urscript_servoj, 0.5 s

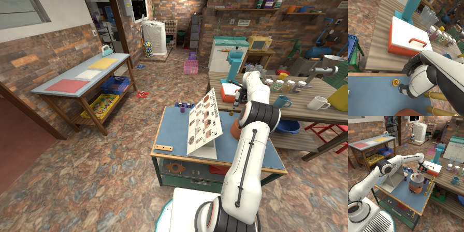R joints 18 51 51 -24 60 -1, 825 -246 115, -14 8 -99, 85 -50 -17, 41, tips 22 36 176, 34 97 178, 8 98 178, -14 57 94, -30 56 84. Torso joints 420. Base. Camera 24 165 730, 70 9 -71, 13 -99 0
servoj([0.3131, 0.8942, 0.8817, -0.4109, 1.0499, -0.0090])
rq_move(179)
set_thumb([0.022, 0.036, 0.176])
set_index([0.034, 0.097, 0.178])
set_middle([0.008, 0.098, 0.178])
set_ring([-0.014, 0.057, 0.094])
set_little([-0.030, 0.056, 0.084])
set_torso([0.420])
set_base([0.000, 0.000, 0.0000])

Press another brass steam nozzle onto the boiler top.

servoj([0.3100, 0.8983, 0.9350, -0.4014, 0.9689, 0.0340])
set_thumb([0.022, 0.035, 0.176])
set_index([0.034, 0.098, 0.178])
set_little([-0.030, 0.056, 0.083])
set_base([0.000, 0.000, 0.0001])
